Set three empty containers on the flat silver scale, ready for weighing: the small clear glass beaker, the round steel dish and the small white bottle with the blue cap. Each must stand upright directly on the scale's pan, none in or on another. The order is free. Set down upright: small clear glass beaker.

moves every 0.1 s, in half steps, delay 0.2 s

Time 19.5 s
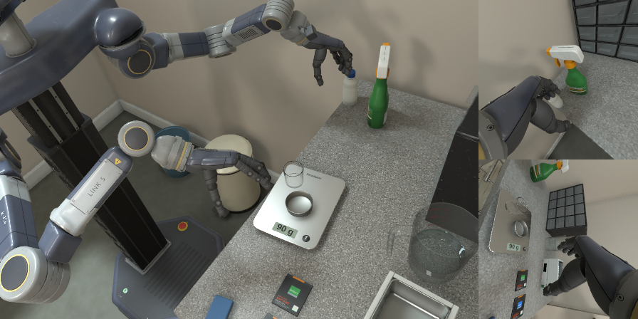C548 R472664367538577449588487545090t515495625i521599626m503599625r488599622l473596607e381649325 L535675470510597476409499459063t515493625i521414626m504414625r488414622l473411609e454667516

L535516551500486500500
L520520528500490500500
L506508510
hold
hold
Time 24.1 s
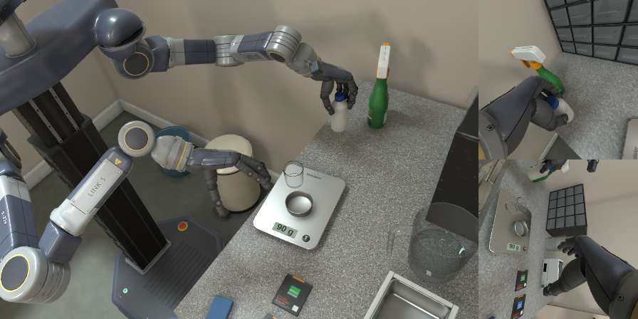C548 R472664367538577449588487545090t515495625i521599626m503599625r488599622l473596607e381649325 L533684442509597476406500467033t515479624i521432625m504429625r488436622l472435609e462669504

L461496402500520500500e524492449
L461498399500518500500e524492444
L463504401500516500500e522494441
L463516409500516500500e515502445
L469526422499514498500t500488498e507508455
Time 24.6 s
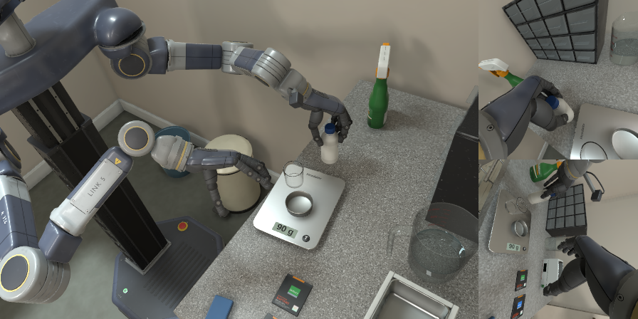C548 R472664367538577449588487545090t515495625i521599626m503599625r488599622l473596607e381649325 L523683414504597475401500485033t515479624i521432625m504429625r488436622l472435609e468667490

L480532454499508498500
L490532485500504500500
L496518498498502501500
L498504501
hold
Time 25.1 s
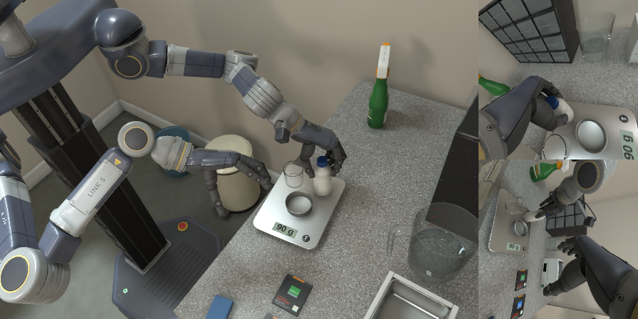C548 R472664367538577449588487545090t515495625i521599626m503599625r488599622l473596607e381649325 L517691397501597475400500496033t515479624i521432625m504429625r488436622l472435609e470669481

hold
Lt500491499i500505499m500504499
L498498501500498500500t500497500i500502500m500501500
Lt500501500i500499500m500499500r500499500l500499500
Lt500502500i500498500m500498500r500497500l500497500
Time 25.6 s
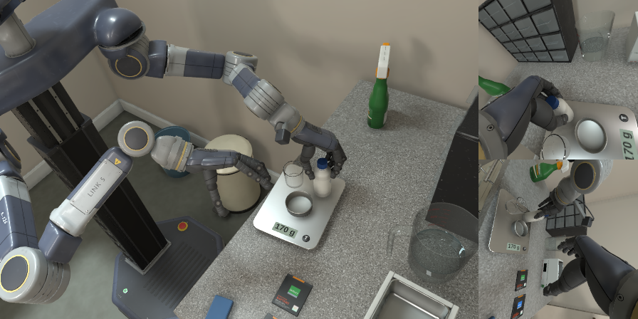C548 R472664367538577449588487545090t515495625i521599626m503599625r488599622l473596607e381649325 L517691397501597474400500496034t515479624i521432625m504429625r488436622l472435609e469670481

Lt500503500i500497500m500496500r500496500l500496500
Lt500504500i500496500m500495500r500495500l500495500
Lt500510500i500487500m500489500r500486500l499482500
Lt500504500i500490500m500492500r500489500l500483501
Lt500499500i500497500m501500500l501494500
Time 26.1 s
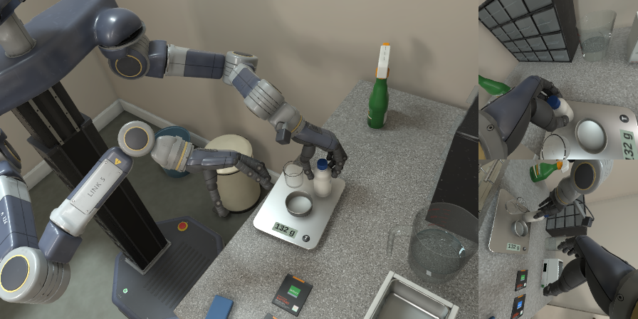C548 R472664367538577449588487545090t515495625i521599626m503599625r488599622l473596607e381649325 L517691398501597474400500495042t515483625i521428626m504425626r488432622l472431609e469670481

Lt500498500i500500499m500502500r500496500l501500499
L496480505t500505500i500495500m500496500r500492500l501496499
L496454512l500493500
L493428519500502500500e514464507
L487410527e517454508
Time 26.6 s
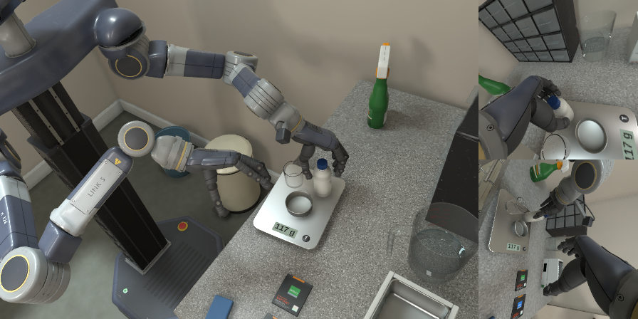C548 R472664367538577449588487545090t515495625i521599626m503599625r488599622l473596607e381649325 L517690398501597474400500495054t515488625i521418625m504419626r488418622l473416609e470669481

L474404533e515456512
L457410537e510460515
L453426535
L459442529l500499500
L471464518
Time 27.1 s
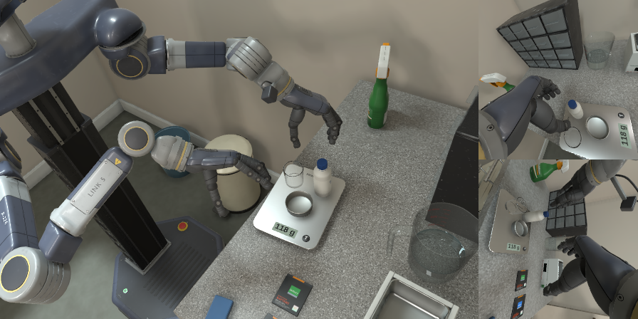C548 R472664367538577449588487545090t515495625i521599626m503599625r488599622l473596607e381649325 L512667406501597474400500496063t515492625i521414626m504414626r488414622l472411609e473659485

hold
hold
hold
hold
hold
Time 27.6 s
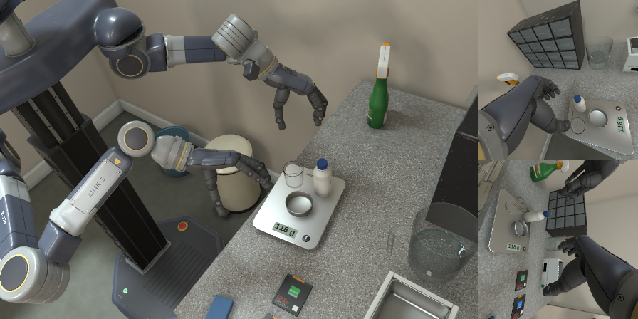C548 R472664367538577449588487545090t515495625i521599626m503599625r488599622l473596607e381649325 L506659410501597474400500496063t515493625i521414626m504414626r488414622l473411609e474655486

hold
hold
hold
hold
hold
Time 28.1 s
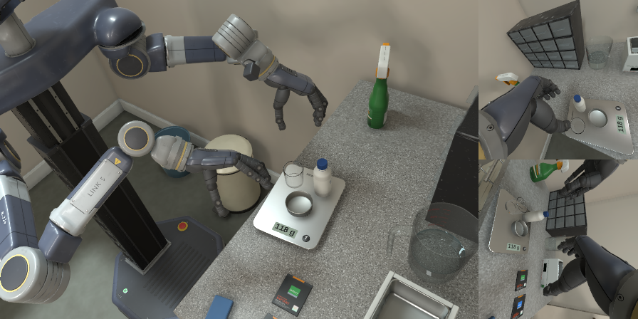C548 R472664367538577449588487545090t515495625i521599626m503599625r488599622l473596607e381649325 L506659410501597474400499496063t515493625i521414626m504414626r488414622l473411609e474655486

hold
hold
hold
hold
hold
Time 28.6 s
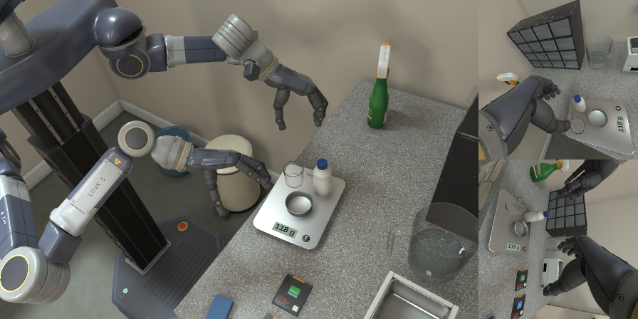C548 R472664367538577449588487545090t515495625i521599626m503599625r488599622l473596607e381649325 L506659410501597474400499496063t515493625i521414626m504414626r488414622l473411609e474655486

done
